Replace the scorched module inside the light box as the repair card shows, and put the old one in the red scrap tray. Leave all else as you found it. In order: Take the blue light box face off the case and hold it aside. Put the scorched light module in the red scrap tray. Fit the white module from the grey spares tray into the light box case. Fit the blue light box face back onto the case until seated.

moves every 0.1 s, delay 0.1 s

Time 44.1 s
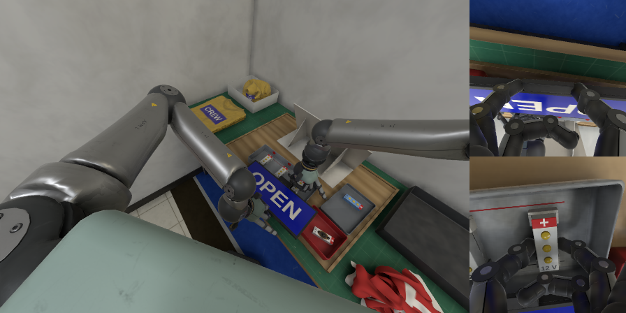C553 R571656331504600494566493425022t500477647i523604628m500516647r477478597e609543286 L524648305542585532437502578056t500537645i523396628m500464648r477522597e457561338

R499496500
Rt500504496m500496499
Rt500503496m500492498
Rt500502495m500488496
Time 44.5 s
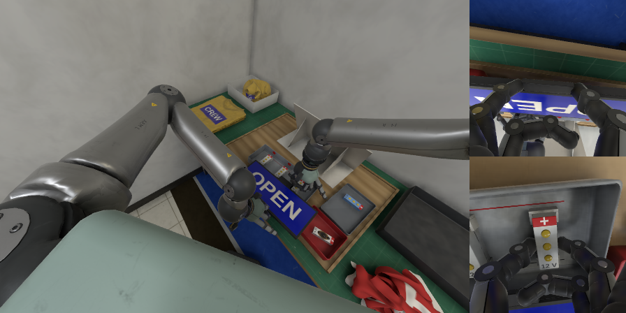C553 R570655331503600494566493425022t500479646i523604628m500518648r477478597e609542285 L524648304542585532437502578056t500537645i523396628m500464648r477522597e457561338

Rt500504495
Rt500495497m500499498
Rt500490499m500506499
Rt500484501
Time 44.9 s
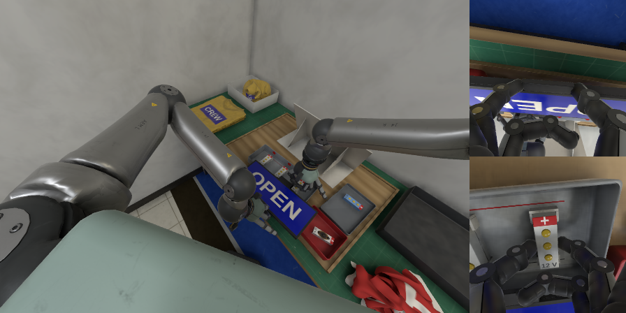C553 R570655331503600494566493425024t500477642i523604628m500519648r477478597e609542285 L524648305542585532437502578056t500537645i523396628m500464648r477522597e457561338

Rt500493502m500507499
Rt500500502m500506500
Rt500504502m500503500
Rt500504501
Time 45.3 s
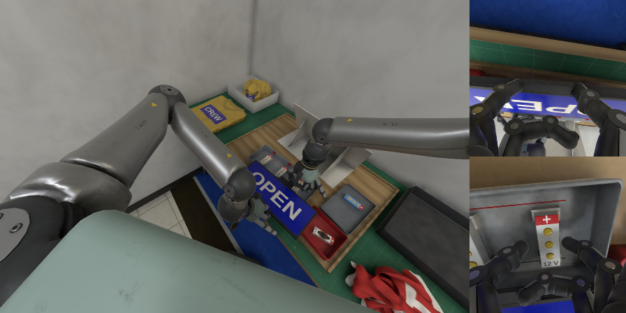C553 R570655331503600494566494425040t500468644i523604628m500526647r477478597e609542285 L524648305542585532437502578056t500537645i523396628m500464648r477522597e457561338

hold
hold
hold
R501495498
R501488498m500500499
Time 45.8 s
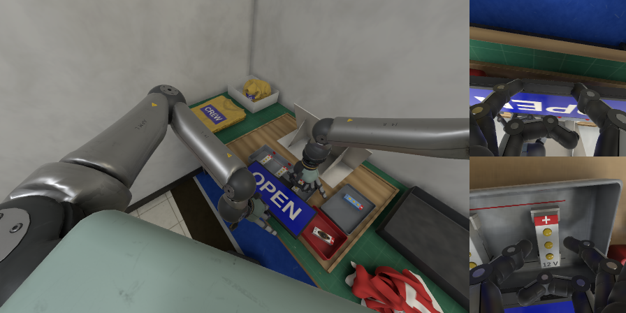C553 R570654331503600494566493425037t500472645i523604628m500526647r477478597e609542285 L524648304542585532437502578056t500537645i523396628m500464648r477522597e457561338

R501477498
R498469499501500500500
R488464499504500496500
R475463499508500492500
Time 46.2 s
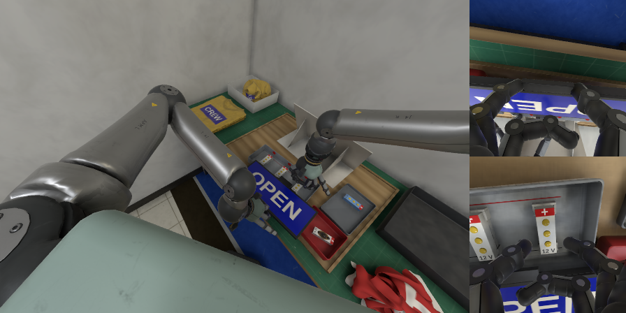C553 R569644331504600496566494425037t500472645i523604628m500526646r477478597e609534284 L524648304542585532437502578056t500537645i523396628m500464648r477522597e457561338

R467470498511499489500
R465478499512499489500e459482519
R473486499510500491500e462484516
R485492499506500494500e472490511
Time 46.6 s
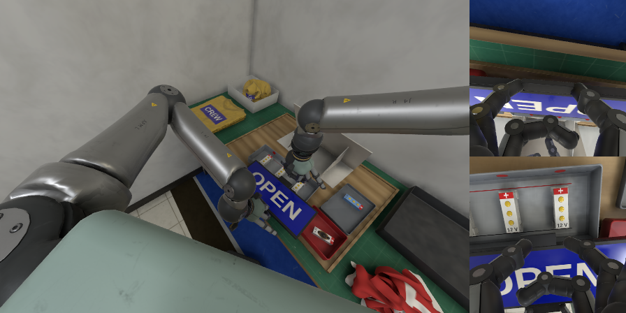C553 R557632331518598510566496425037t500472645i523604628m500526646r477478597e600527288 L524648305542585532437502578056t500537645i523396628m500464648r477522597e457561338

R495497498e483496507
hold
hold
hold
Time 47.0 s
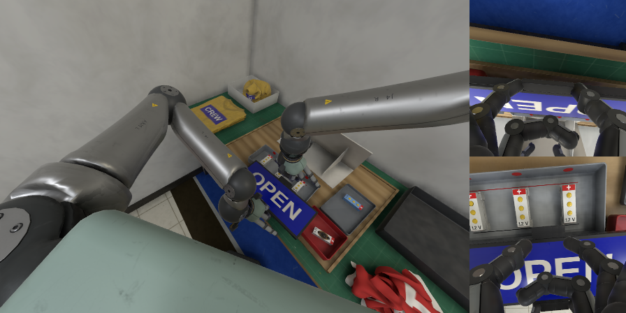C553 R553631331523596515566496425037t500472645i523604628m500526646r477478597e593523290 L524648305542585532437502578056t500537645i523396628m500464648r477522597e457562338

Rt500487500m500511500
Rt500482500m500512501
Rm500512501
Rm500511500
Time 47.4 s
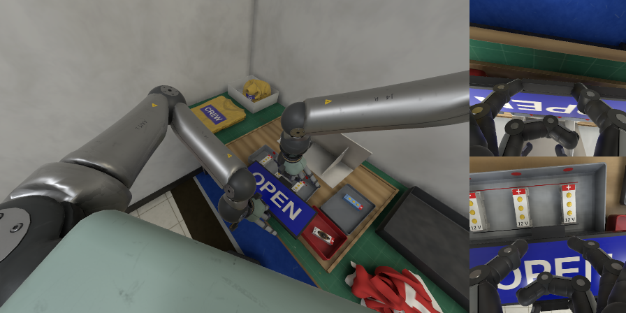C553 R553631331523596515566496425053t500464645i523604628m500534647r477478597e594523290 L524648304542585532437502578056t500537645i523396628m500464648r477522597e457562338

hold
hold
Rm500502500
hold
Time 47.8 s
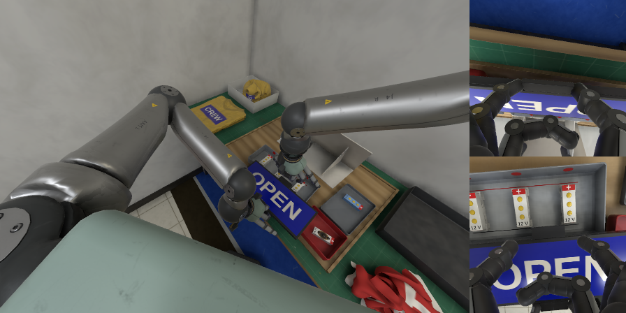C553 R553631331523596515566496425073t500454645i523604628m500544647r477478597e594523290 L524648305542585532437502578056t500537645i523396628m500464648r477522597e457562338

hold
R501505499
R502512499
R503522500
R503528500
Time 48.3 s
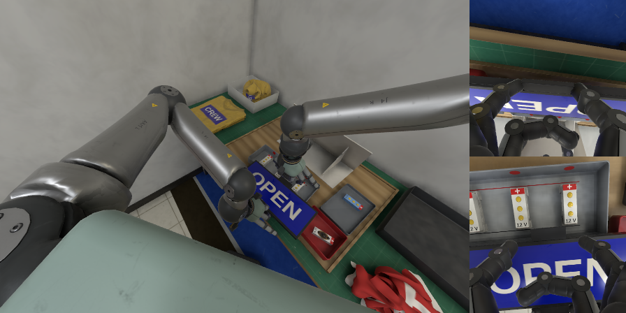C553 R554634332523596515566496425073t500454645i523604628m500545647r477478597e593525290 L524648305542585532437502578056t500537645i523396628m500464648r477522597e457562338

R502527499
R501522498
R499517497501500500500
R499513496
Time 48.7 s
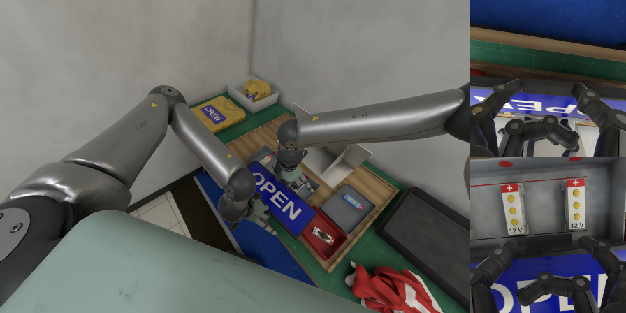C553 R554646332523596515566496425073t500454645i523604628m500545647r477478597e592534293 L524648304542585532437502578056t500537645i523396628m500464648r477522597e457562338

R499507497
R500502498
hold
R501500498t500499501
Rt500501501m500492500
Rt500507500m500489500
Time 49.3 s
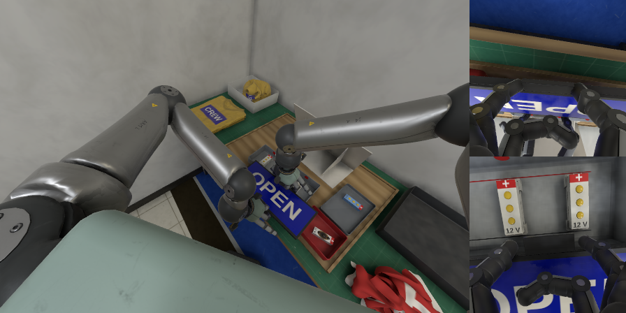C553 R554648332523596516566497425073t500454645i523604628m500544647r477478597e592535294 L524648304542585532437502578056t500537645i523396628m500464648r477522597e457562338

Rt500515499m500489500
Rm500490500
Rt500511500m500489500
Rm500488499
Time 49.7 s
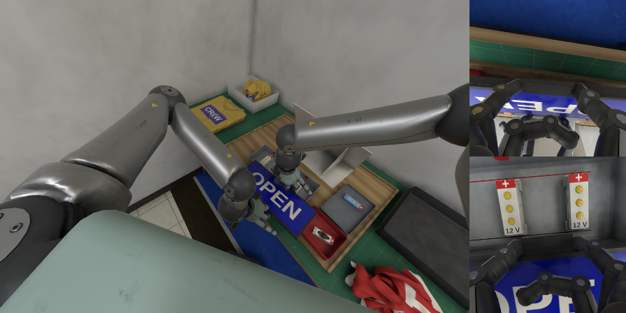C553 R554648332523596516566497425056t500463645i523604628m500536647r477478597e592535294 L524648305542585532437502578056t500537645i523396628m500464648r477522597e457562338

hold
Rt500507499
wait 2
R501496499 L501495496
R502493500 L502491498
R507492507 L507491506
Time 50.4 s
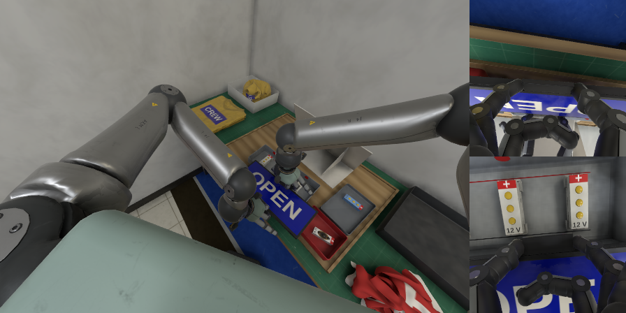C553 R554646332523596516566497425055t500463646i523604628m500536648r477478597e592534293 L524646305542585532437502578056t500537645i523396628m500464648r477522597e458560338

R513494515500501500500 L513493515500501500500
R517497526 L517495525
R520499534 L520497534
R522500538 L522499538e475499500
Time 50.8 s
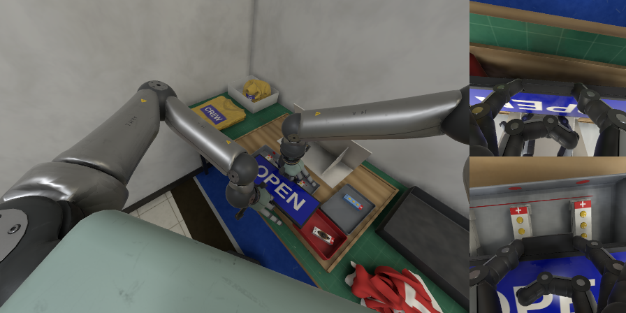C553 R561645343523596515565496424055t500463646i523604628m500536648r477478597e593534293 L531645316542585531438502578056t500537645i523396628m500464648r477522597e450559339

R522499539 L522499539e481499500
R519498533 L519498533e486500500
R516498526 L516498526e491500500
R510501515 L510501515
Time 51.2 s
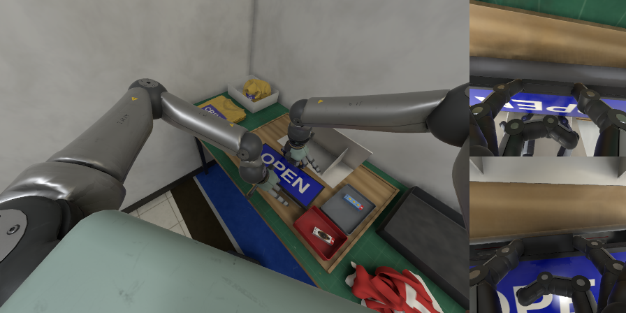C553 R569644359523596515565496424055t500463646i523604628m500536648r477478597e591536294 L539644331541586531438502578056t500537645i523396628m500464648r477522597e447558338

R505504506 L505503507
R502503501
L501500499
L501500498
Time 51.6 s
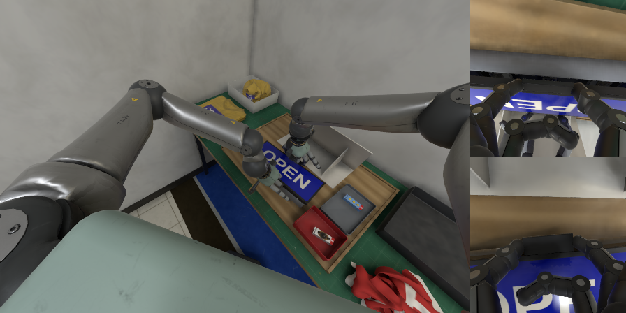C553 R570646361523596515565496424055t500463646i523604628m500536648r477478597e590538295 L540645334542585531438502578056t500537645i523396628m500464648r477522597e447558338

L501500498501500500500
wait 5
R500499497
hold
hold
hold
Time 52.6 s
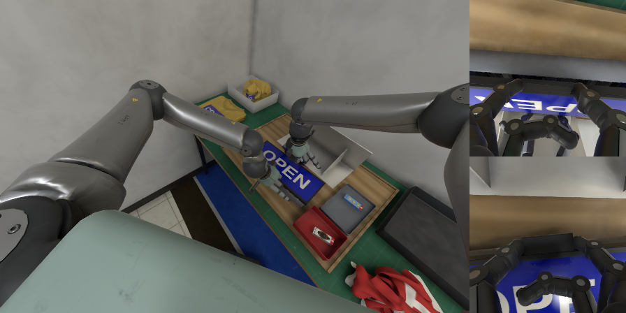C553 R570645361523596515565497424055t500463646i523604628m500536648r477478597e590537295 L540646334542585532438502578056t500537645i523396628m500464648r477522597e447559338

R499502498 L500502498
R498504498500499500500 L499505498
hold
L500500498500500500500
L501499498
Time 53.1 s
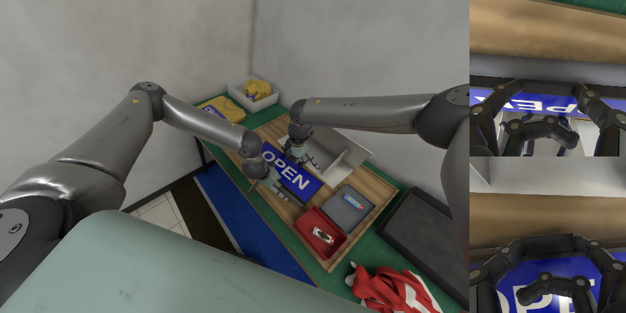C553 R569647361523596515565496424055t500463646i523604628m500536648r477478597e589538295 L540647334542585532437502578056t500537645i523396628m500464648r477522597e446560338

hold
hold
R500500498 L501501498
R500501498501500500500 L501502498
R500502497 L501502498
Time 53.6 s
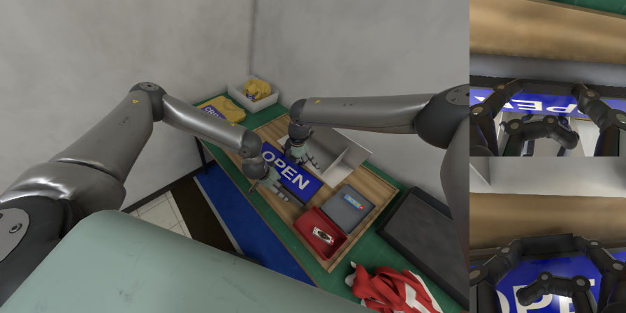C553 R569647361523596516565497424055t500463646i523604628m500536648r477478597e589538295 L540648334542585532437502578056t500537645i523396628m500464648r477522597e446560338

R501502497 L501502498
R501503498 L501503498
R500503498 L501503498
L501502498
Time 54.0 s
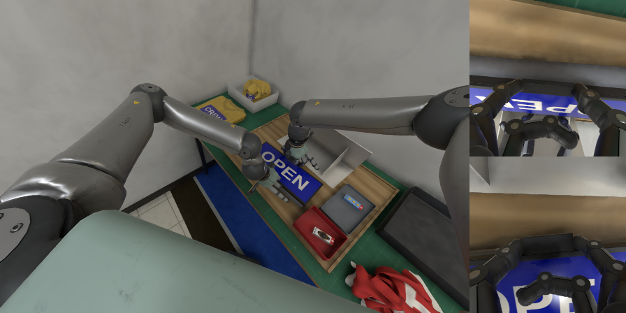C553 R569648361523596516565497424055t500463646i523604628m500536648r477478597e589539295 L540649334542585532437501578056t500537645i523396628m500464648r477522597e446561338

hold
hold
R501501497 L501501498
R501503497 L501502498
R501504497 L501503499
